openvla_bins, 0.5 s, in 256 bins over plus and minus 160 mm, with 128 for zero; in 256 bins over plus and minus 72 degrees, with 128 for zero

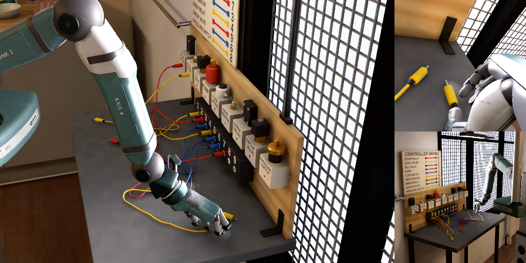R 34 241 1189, 20 73 65, 87 18 -46, 10, tips 18 29 107, 17 65 108, 7 44 74. Base. Camera 808, 0 -87 -50

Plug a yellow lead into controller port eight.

130 123 129 158 164 125 27 128 128 128 128 128 128 128 128 128 128 128 128
